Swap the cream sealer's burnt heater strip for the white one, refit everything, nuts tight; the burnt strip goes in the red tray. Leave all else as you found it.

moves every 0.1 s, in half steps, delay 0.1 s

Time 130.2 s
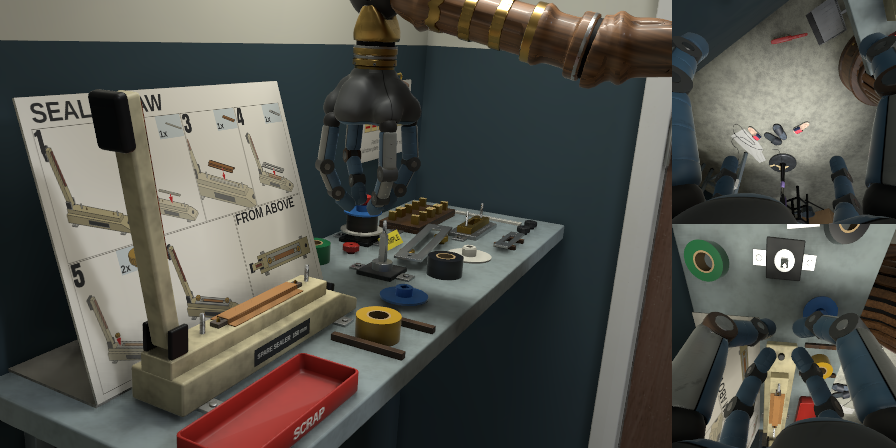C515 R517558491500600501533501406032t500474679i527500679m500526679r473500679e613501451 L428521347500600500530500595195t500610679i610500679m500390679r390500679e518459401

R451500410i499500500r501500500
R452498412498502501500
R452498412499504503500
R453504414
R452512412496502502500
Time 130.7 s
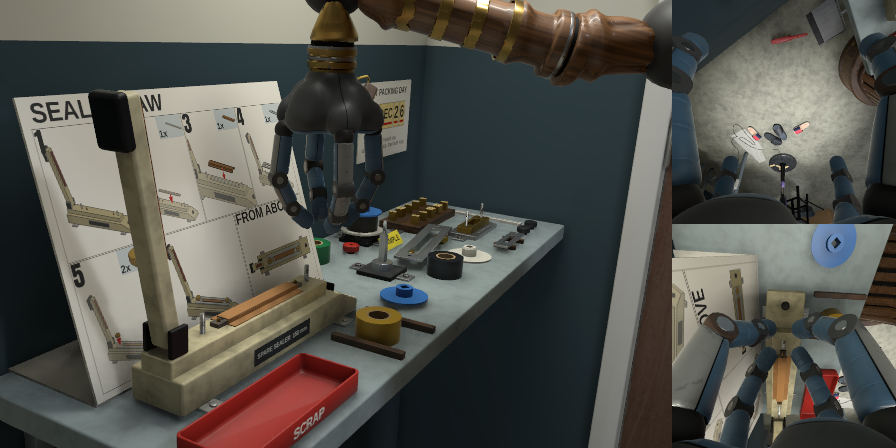C515 R502559466500600502530502405031t500475679i525500679m500526679r475500679e607501463 L428522347500600500530500595195t500610679i610500679m500390679r390500679e518459401

R453520414496504502500
R454526417
R459528424496502502500
R463526433496504502500
R473520451497504503500
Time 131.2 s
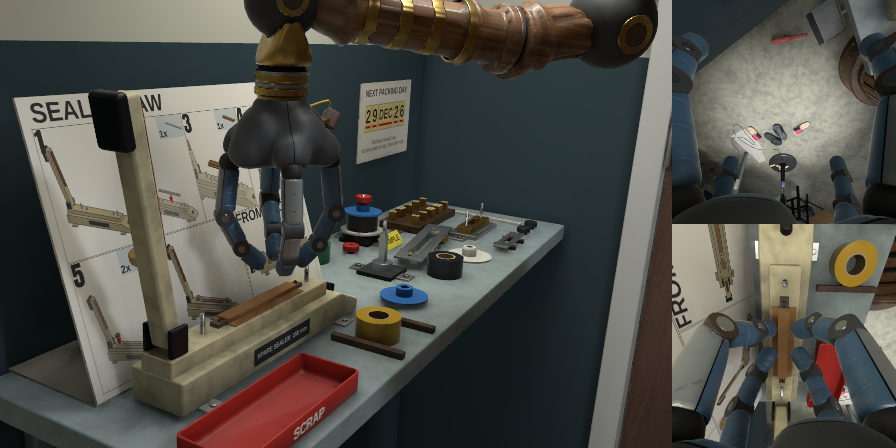C515 R490566444501600502527501404031t500475679i525500679m500525679r475500679e590496476 L428522347500600500530500595195t500610679i610500679m500390679r390500679e518459401

R483512466497502503500
R491504484
R498500496496502502500
hold
hold
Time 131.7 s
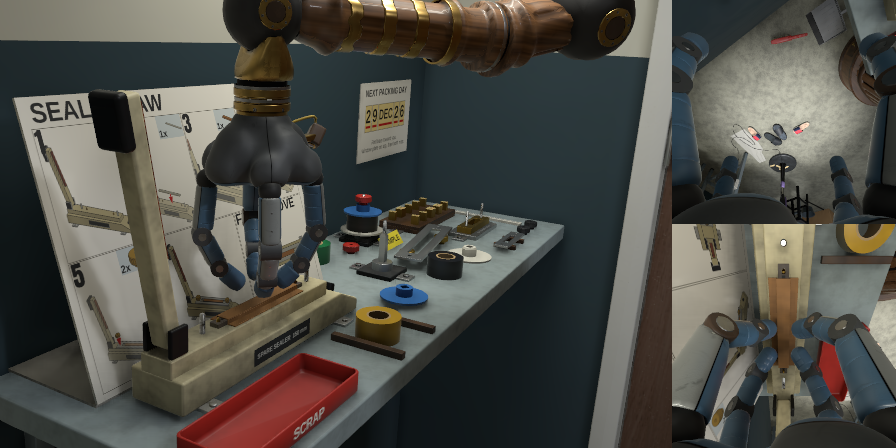C515 R486569437500600500525500403031t500475679i525500679m500525679r475500679e583493476 L428522347500600500530500595195t500610679i610500679m500390679r390500679e518459401

hold
hold
hold
R503500503
hold
R503498501
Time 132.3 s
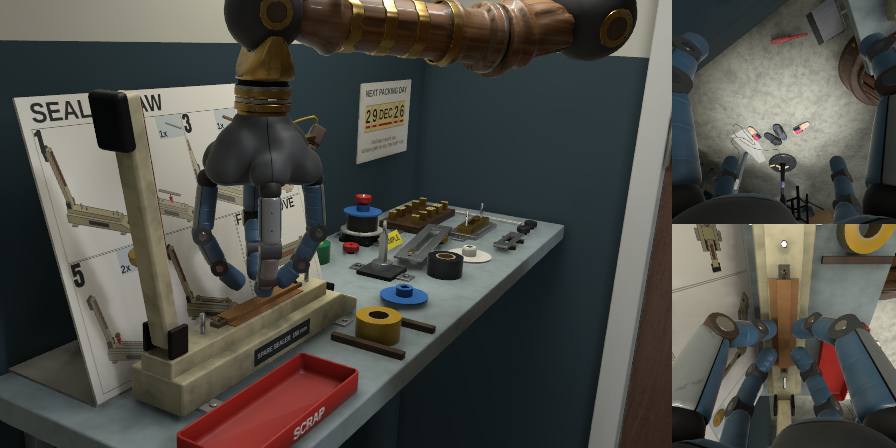C515 R486569438500600500525500403031t500475679i525500679m500525679r475500679e583494476 L428522347500600500530500595195t500610679i610500679m500390679r390500679e518459401

hold
hold
R503508501
R504518500
R504526500
R502528499
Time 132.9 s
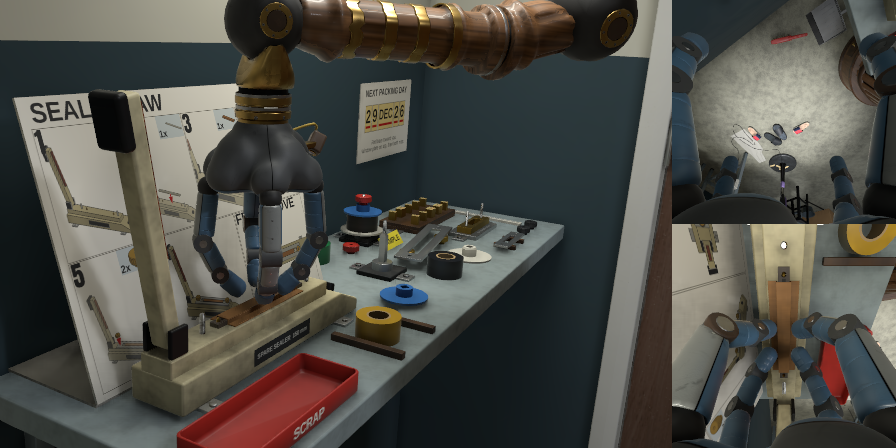C515 R486571438500600500525500403031t500475679i525500679m500525679r475500679e583494476 L428522347500600500530500595195t500610679i610500679m500390679r390500679e518459401

R502516499
Rt500503500i497500500m499497500r502500500
Rt500505500i495500500m499495500r505500500
hold
Rt500504500i496500500m500496500r505500500
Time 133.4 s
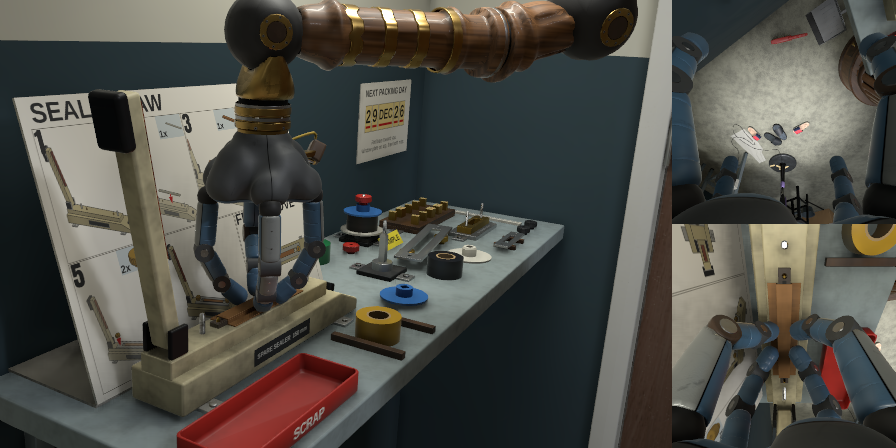C515 R486573438500600500525500403023t500479679i522500679m500521679r478500679e583494476 L428522347500600500530500595195t500610679i610500679m500390679r390500679e518459401

Rt500499500i501500500m500501500r505500500
R504510500t500501499i499500499m500499499r501500499
Rt500504498i494500497m499494497r504500497
Rt500505498i492500497m499492497r505500497
R504506500
R504498500r505501498
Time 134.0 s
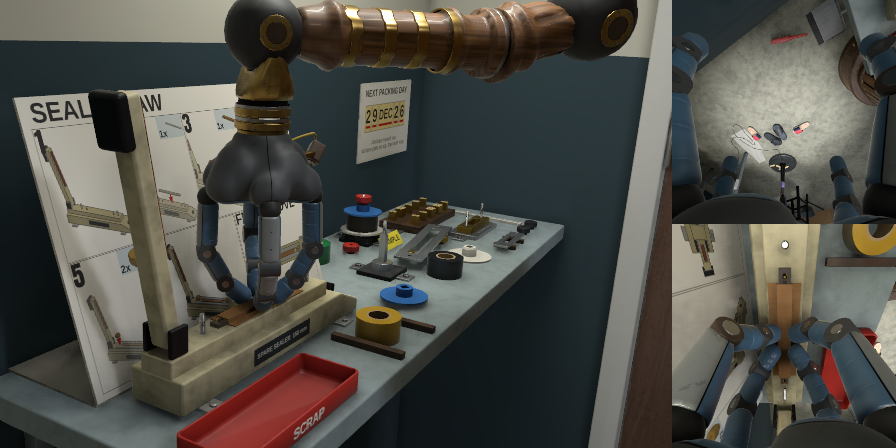C515 R486573438500600500525500403018t500482678i519501678m501519678r482499677e583494476 L428522347500600500530500595195t500610679i610500679m500390679r390500679e518459401

R504486500
R504468498
R504458498t500503498i495498497m499494496r506502496
R504472500m498494497r506502497
R503490501
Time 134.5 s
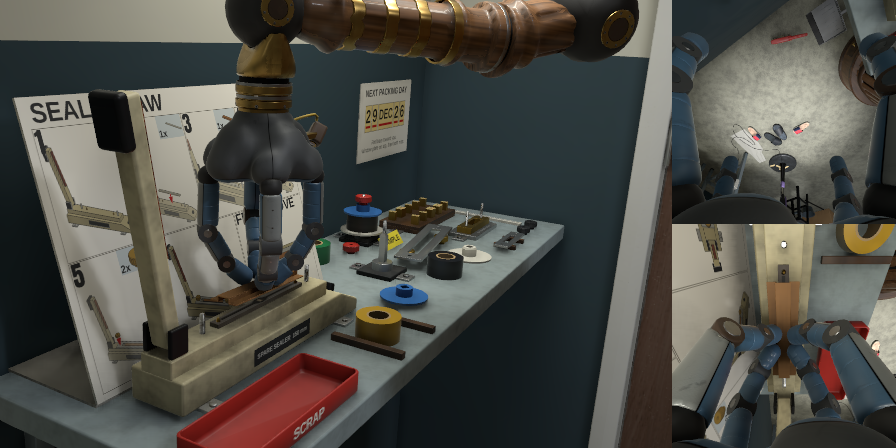C515 R486567438500600500525500403015t500483677i517502677m502517677r483498677e584494476 L428521347500600500530500595195t500610679i610500679m500390679r390500679e518459401

hold
hold
hold
hold
Re500502485
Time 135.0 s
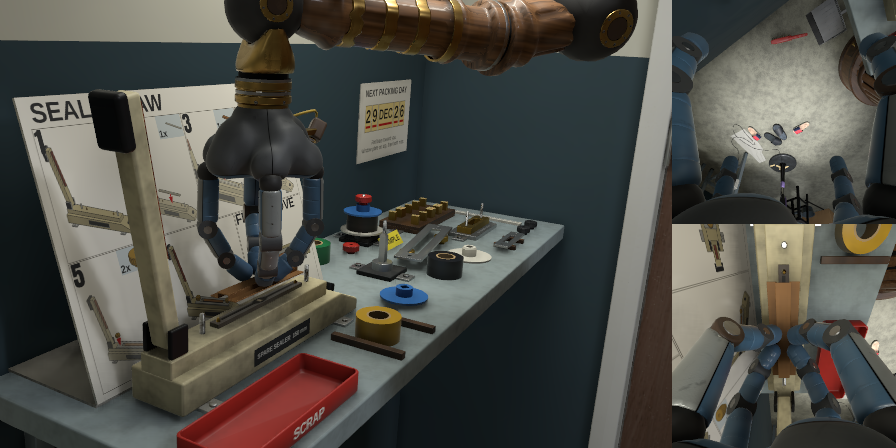C515 R486567438500600500525500403014t500483677i517502677m502517677r483498677e584494476 L428522347500600500530500595195t500610679i610500679m500390679r390500679e518459401

Re506506473
Re504504474
R502498499e502502479
Re500502480
Re501504482
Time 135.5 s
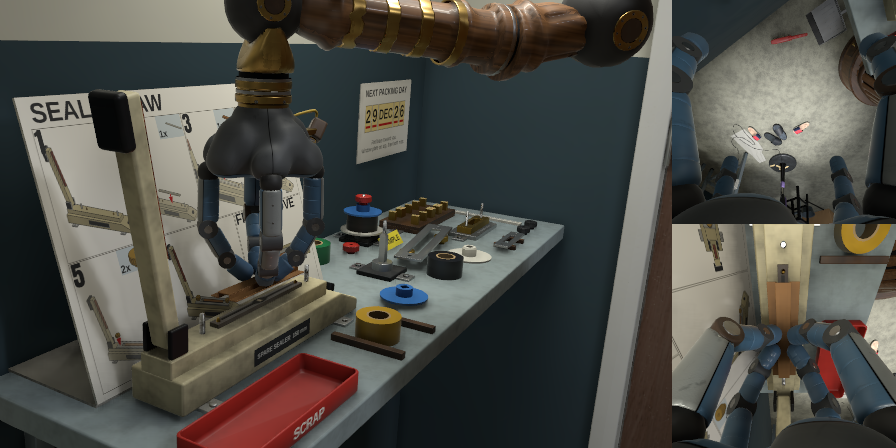C515 R486567438500600500525500403014t500483677i517502677m502517677r483498677e586495470 L428521347500600500530500595195t500610679i610500679m500390679r390500679e518458401

Re501502482
hold
Re500500485
R503498501501500502500
Re499502483
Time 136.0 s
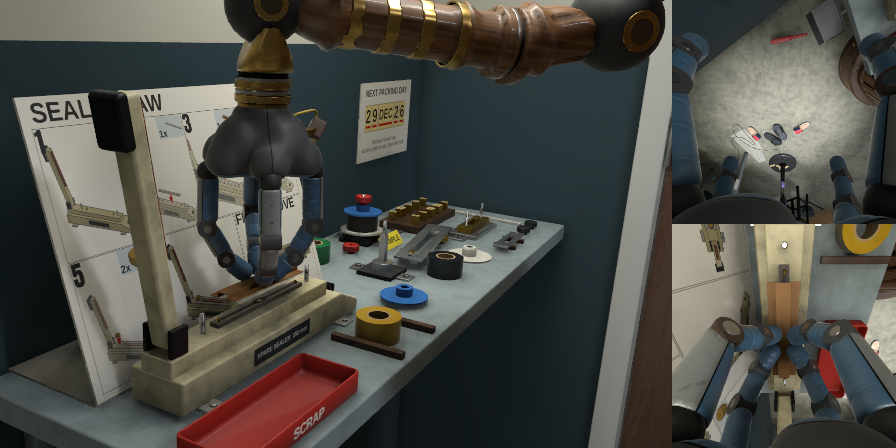C515 R486567438500600500525500403014t500483677i517502677m502517677r483498677e587496465 L428522347500600500530500595195t500610679i610500679m500390679r390500679e518459401

hold
Re497500484
hold
Re495498485
hold
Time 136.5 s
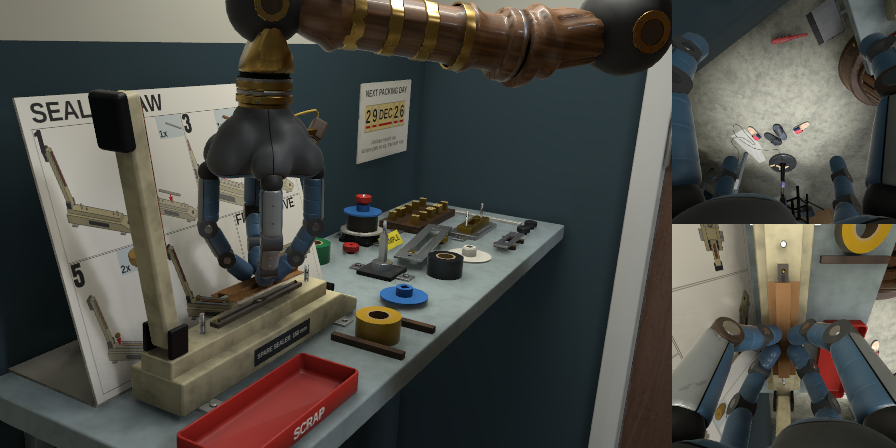C515 R486567438500600500525500403014t500483677i517502677m502517677r483498677e589497461 L428522347500600500530500595195t500610679i610500679m500390679r390500679e518459401

Re495500485
hold
Re496498486
R506498499
R522500490502496499500
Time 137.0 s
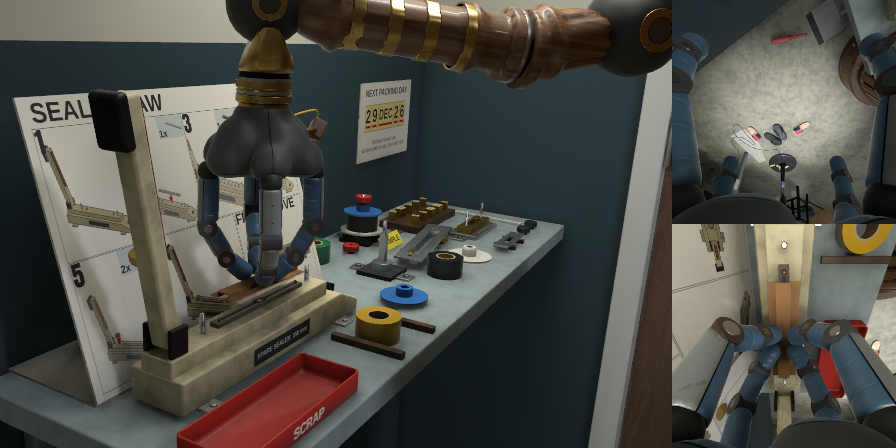C515 R486567438500600500525500403014t500483677i517502677m502517677r483498677e589497457 L428521347500600500530500595195t500610679i610500679m500390679r390500679e518458401

R541500488502492499500
R565502493502490499500
R583504509500492500500
R584508537501492502500
R579510559502490499500
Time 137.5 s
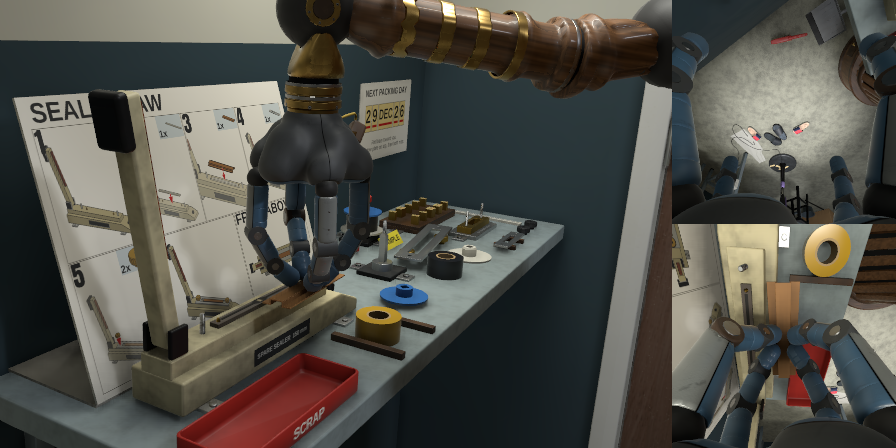C515 R501567438500600501532501405014t500483677i517502677m502517677r483498677e602500456 L428522347500600500530500595195t500610679i610500679m500390679r390500679e518458401

R575512569501490497500
R572512573502492499500
R572512573502492499500
R571512571502492499500
R571512571502492499500e559496504
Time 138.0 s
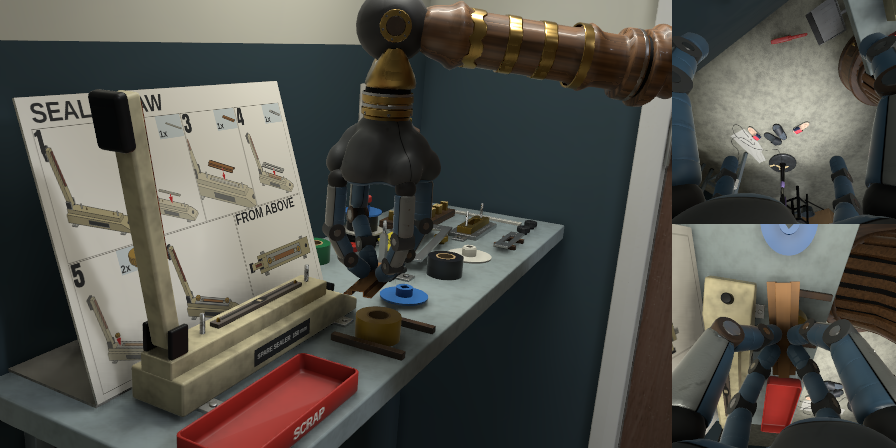C515 R522571457500600501540501409014t500483677i517502677m502517677r483498677e625501455 L428522347500600500530500595195t500610679i610500679m500390679r390500679e517458401

R574512572502492499500
R574510572502490499500
R572512573504492498500
R570518569504492498500
R566524565502492499500
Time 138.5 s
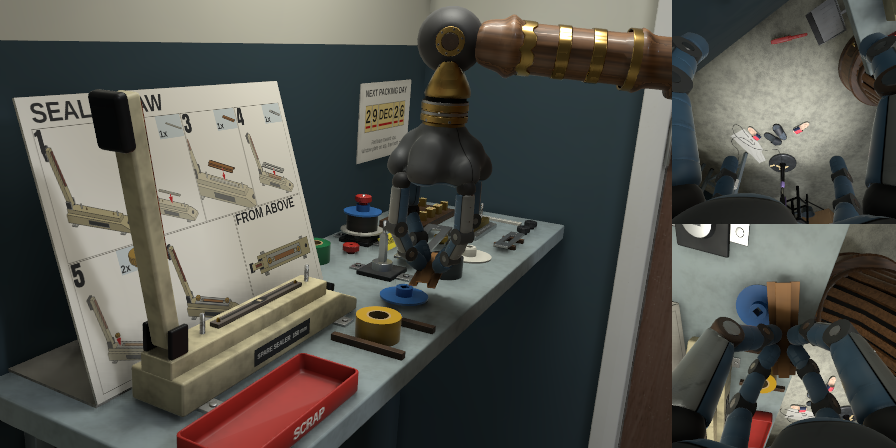C515 R542574477500600503548502412014t500483677i517502677m502517677r483498677e643499455 L428521347500600500530500595195t500610679i610500679m500390679r390500679e517458401

R551540550
R534552531
R515546515
R505532502
R501520497
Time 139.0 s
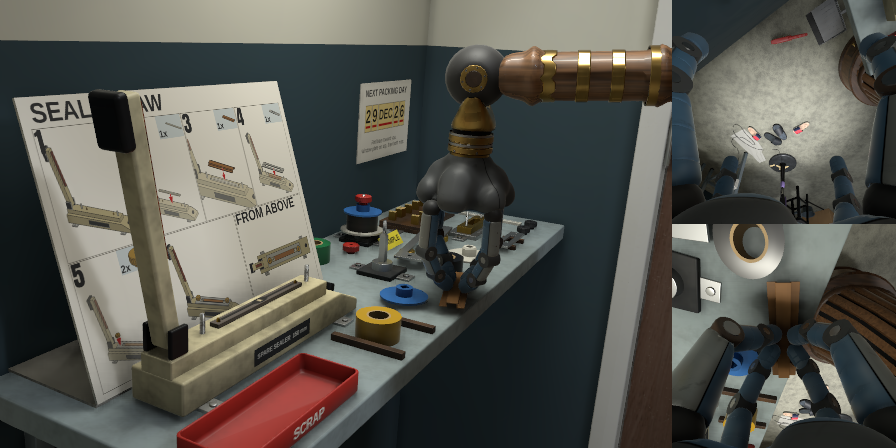C515 R551586487500600503550502414014t500483677i517502677m502517677r483498677e650497455 L428521347500600500530500595195t500610679i610500679m500390679r390500679e517458401

R501510497t500503499m498495497
R502504499t500500499i498498499m498498499r502502499
Rt500496501i504498501m498504501r497502501
Rt500493502i507498502m498507502r493502502
Rt500493502i508498502m498508502r492503502
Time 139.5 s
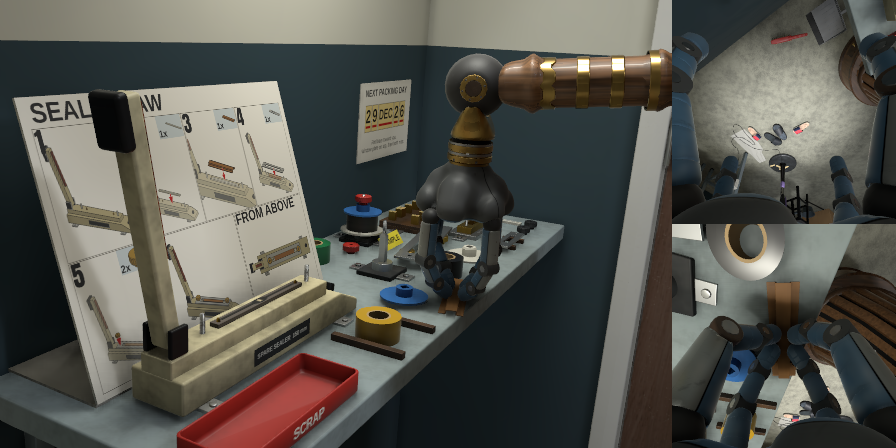C515 R551588487500600503550503414017t500481677i519501677m502518677r482498677e649497455 L428521347500600500530500595195t500610679i610500679m500390679r390500679e517458401

Rt500495502i504500502m498507502r493502502
Ri502500501m499506502r494502502
Rt500500499m499506502
Rt500501499r495500501
hold
hold
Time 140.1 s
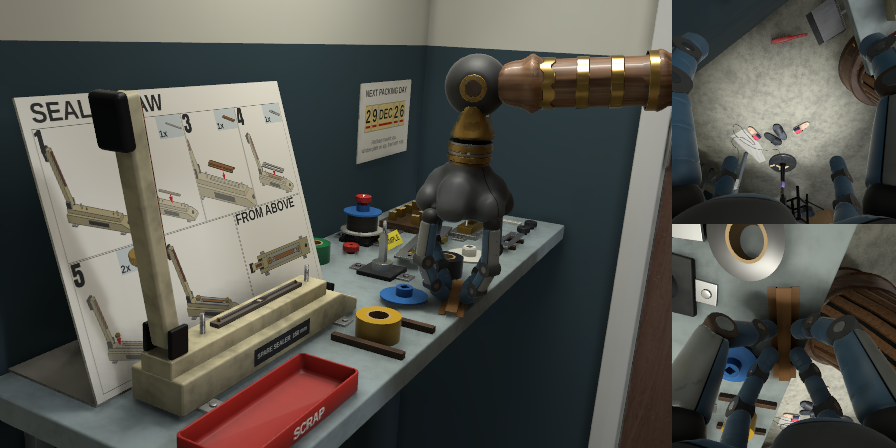C515 R551588487500600503550503414029t500476678i524500679m499524678r475501678e649497455 L428521347500600500530500595195t500610679i610500679m500390679r390500679e517458401

R504488498
R501472497m501504502
R495450494m501499500r502499500
R488434488m501497499
R469428474500502500500m500497499r503500500
R449428459499504498500
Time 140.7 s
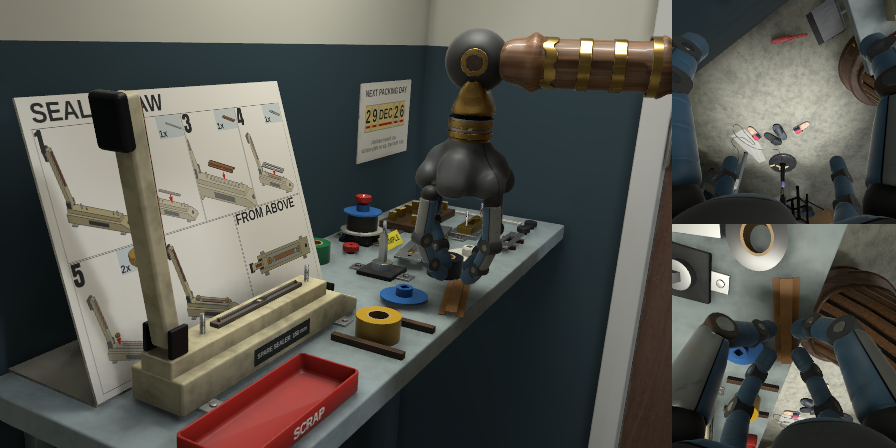C515 R550578486500600503550503414031t500476678i524500679m500526680r474500679e650497455 L428521347500600500530500595195t500610679i610500679m500390679r390500679e517458401

R433440449499508498500
R424456442497510499500
R419476437497508499500
R418488434498508501500
R418494434498510501500
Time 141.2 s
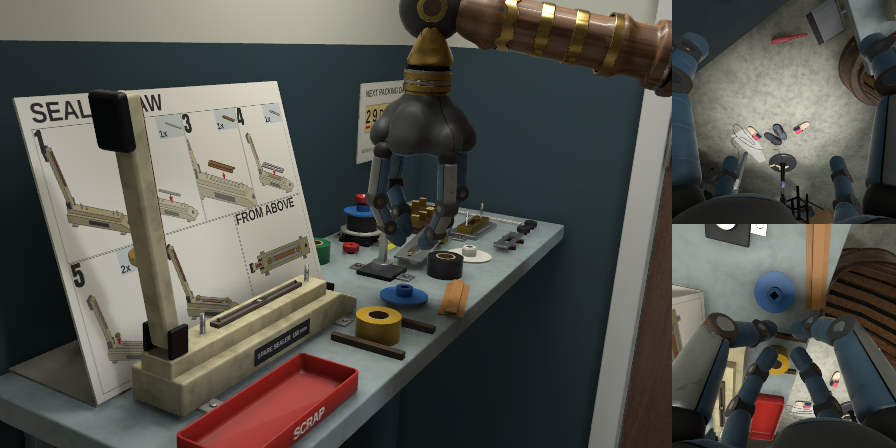C515 R531564472500600502544502410029t500476678i524500679m500525679r475500679e634500456 L428522347500600500530500595195t500610679i610500679m500390679r390500679e517458401

R419498436498510501500
R417498436498508501500
R416498435498508501500
R418504434499510503500
R419510437499510503500
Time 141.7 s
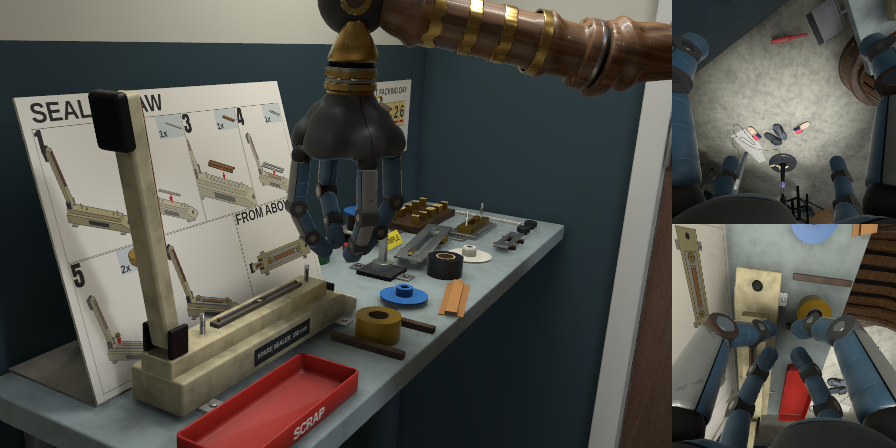C515 R507564454501600502536501407029t500476678i524500679m500525679r475500679e611501457 L428521347500600500530500595195t500610679i610500679m500390679r390500679e518458401

R428512442499508503500
R439514451497508503500
R455514463496508502500
R470510476496508502500
R487506490499506503500
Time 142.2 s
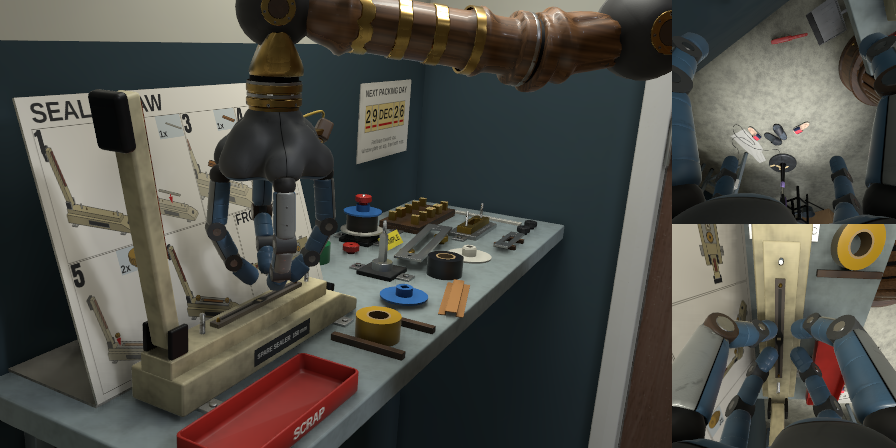C515 R488568439501600501528501404029t500476678i524500679m500525679r475500679e591498455 L428522347500600500530500595195t500610679i610500679m500390679r390500679e518459401

hold
R504498500
hold
R503500501
R503508501498500501500
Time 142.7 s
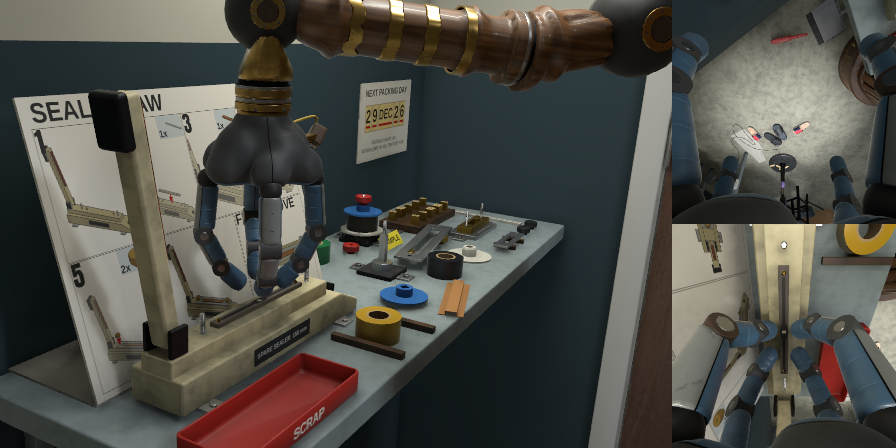C515 R486568438500600501525501403029t500476678i524500679m500525679r475500679e589497455 L428521347500600500530500595195t500610679i610500679m500390679r390500679e518459401

R503518501
R503526501
R503526501
R504516500
Rt500499500i501500500
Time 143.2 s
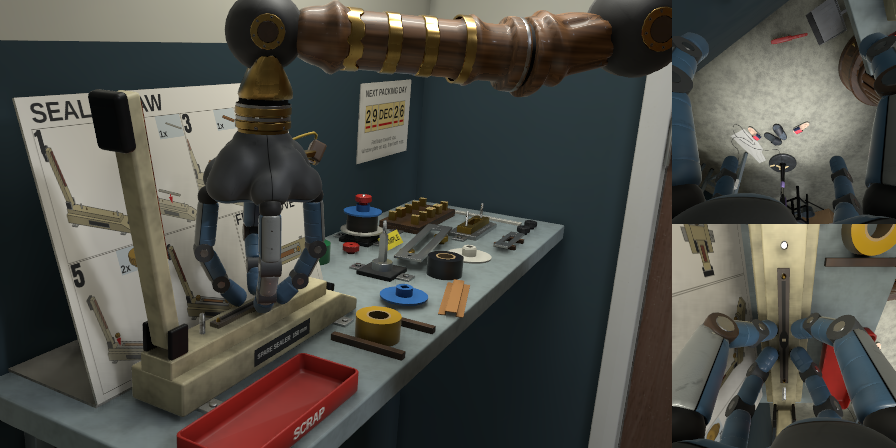C515 R486574438500600500525500403029t500476678i524500679m500525679r476500679e589497455 L428522347500600500530500595195t500610679i610500679m500390679r390500679e518458401

Rt500504500i495500500m500495500r505500500
hold
Rt500504500m500495500r505500500
Rt500504500i495500500m500495500r505500500
Rt500504500i496500500m500496500r505500500
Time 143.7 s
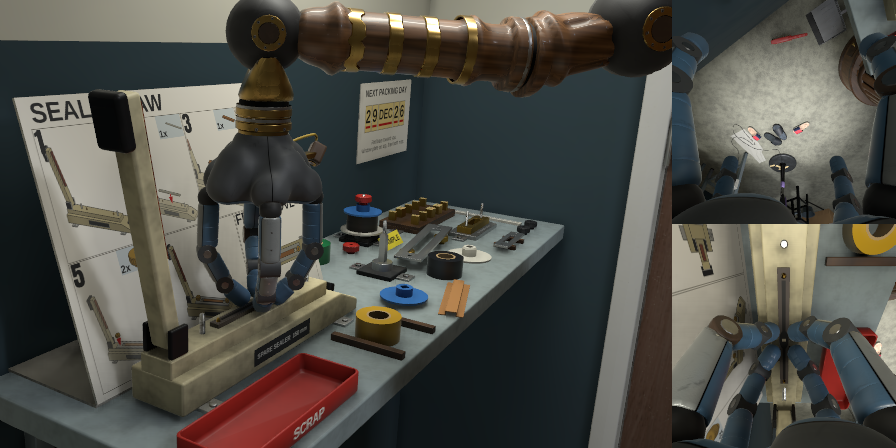C515 R486574438499600500525500403020t500480678i519500679m500520679r481500679e589497455 L428522347500600500530500595195t500610679i610500679m500390679r390500679e518458401

Rt500504500i496500500m500495500r505500500
Rt500504500i501500500m500501500r499500500
Rt500505500
Rt500505500
Rt500505500
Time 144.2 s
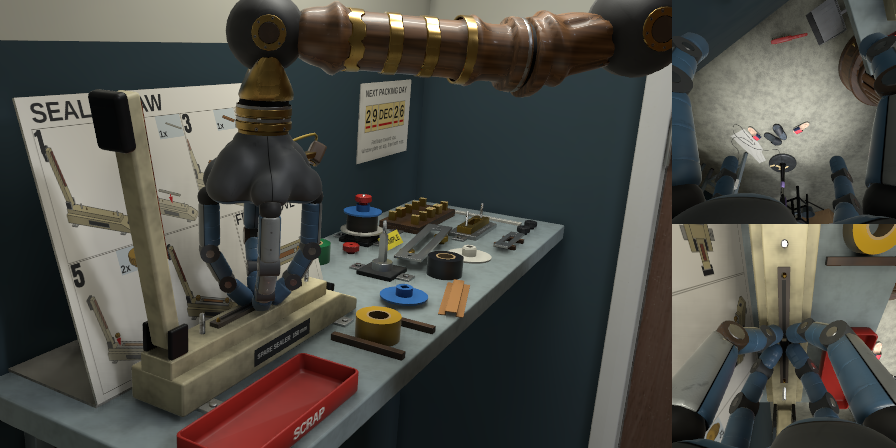C515 R486574438499600500525500403013t500485679i517500679m500518679r483500679e590497455 L428522347500600500530500595195t500610679i610500679m500390679r390500679e518458401

Rt500506500
R505508498t500506499
Rt500503498i498499499m500497499r502500499
Rt500505496i493499497m499492496r507500497
Rt500508495i489499495m499488494r511500495
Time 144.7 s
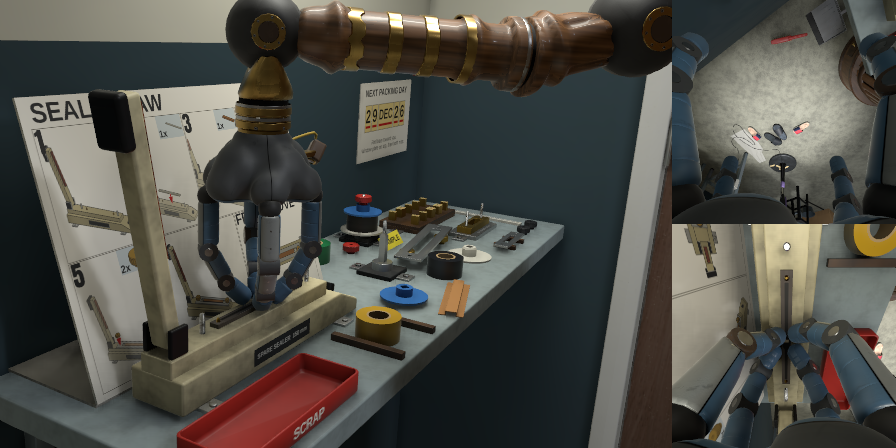C515 R486573438499600500525501403011t500489680i518501679m501520679r482500679e589497455 L428521347500600500530500595195t500610679i610500679m500390679r390500679e518458401

Rt500509494i488499493m499487493r511500494
R505504498t500509495i489498494
R505498498m498489494
R504488498
R504476498
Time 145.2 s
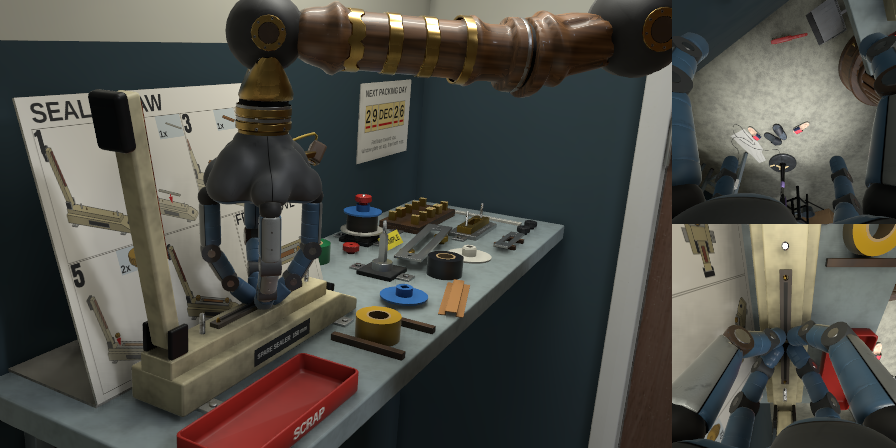C515 R486573438500600500525500403007t500489679i515503677m502516678r487499677e590497455 L428522347500600500530500595195t500610679i610500679m500390679r390500679e518459401

R504476498
hold
R502496499
hold
hold
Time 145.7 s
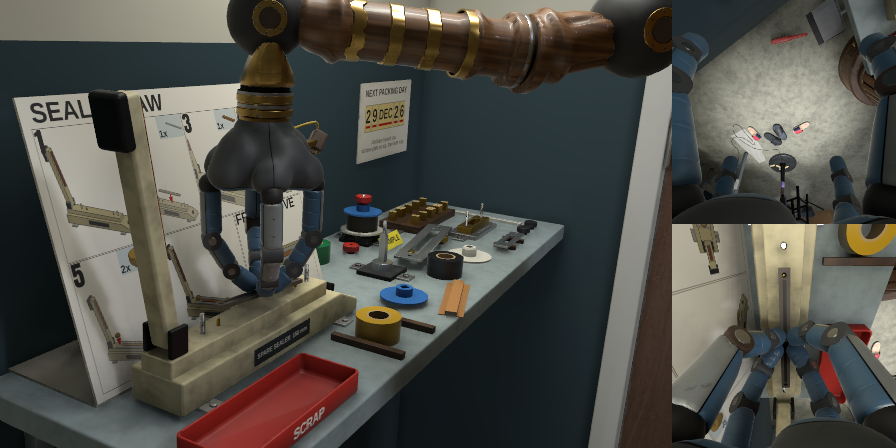C515 R486570438500600500525500403007t500489679i515503677m503515677r487499677e590497455 L428521347500600500530500595195t500610679i610500679m500390679r390500679e518458401

R518498487
R537498470502500499500
R548502446504502498500
R547508420
R530512397501502497500
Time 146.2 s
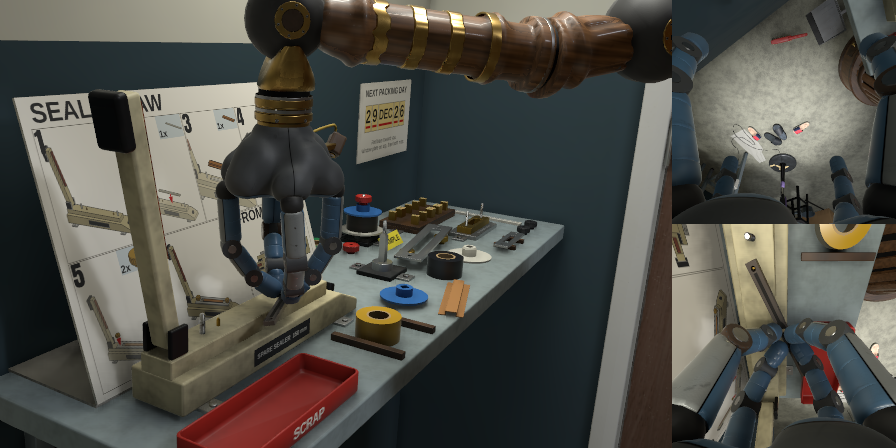C515 R493571431500600502525502403010t500483682i516498678m510513675r494500673e594498454 L428521348500600500530500595195t500610679i610500679m500390679r390500679e518458401

R510516390503502497500r500499500
R495518397503502497500m496494497
R494518413t500505500i500501503m496501504r495498506
R495518439502502499500m496501503r495498506
R500518461i498501502m497498502r497498505
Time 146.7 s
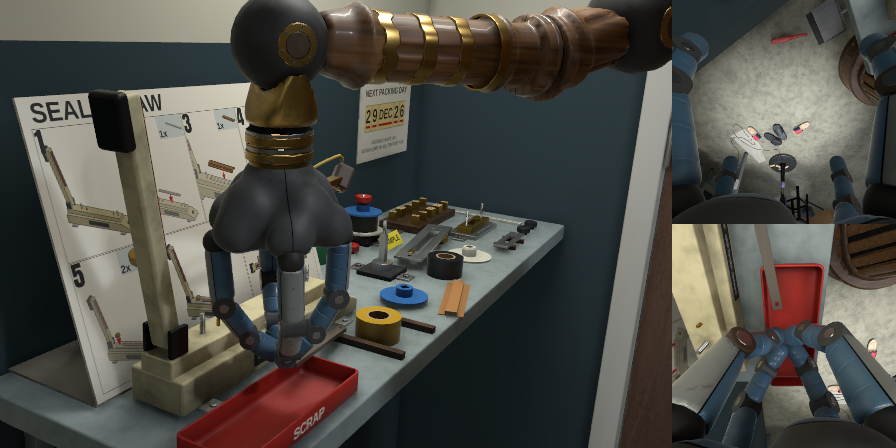C515 R494576403502600505524504403006t500489681i514499678m502514679r491502676e587496448 L428522347500600500530500595195t500610679i610500679m500390679r390500679e518458401

R503510481i495500500m499494500r502498502
Ri494500499m499493499r504498500
Ri493500499m499492498r504498500
Rt500508495i493500496m499492495r505499497
Rm499492495r505499497
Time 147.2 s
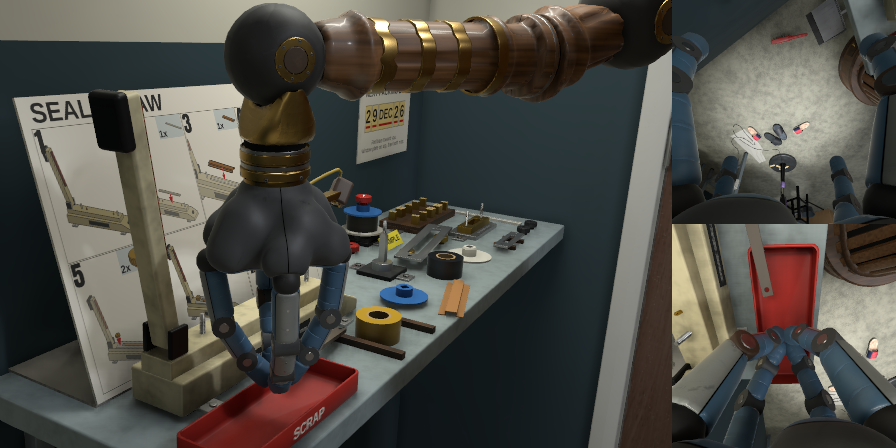C515 R494578399502600505523504403005t500489682i512500681m501513681r490501680e584495446 L428521347500600500530500595195t500610679i610500679m500390679r390500679e518458401

Ri493500496r505499497
R503498501i493501496r505500497
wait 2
Rt500507496m500492496r504500497
Ri494501497m500493496
hold
